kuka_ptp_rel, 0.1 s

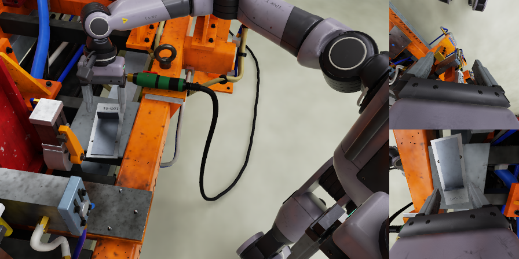R joints 47 89 -54 73 -76 79 -72, 373 -608 50, 14 19 -97, 81 -59 0, 68. L joints 114 -2 -76 68 -71 111 -104, 402 -30 318, 0 0 -100, 0 100 0, 94. Torso joints 291. Camera 574 -83 641, -44 -45 -78, -78 62 9

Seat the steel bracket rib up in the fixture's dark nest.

R: PTP_REL {A1 -0.71, A2 -0.45, A3 -0.55, A4 -0.33, A5 0.20, A6 -1.25, A7 -0.32}
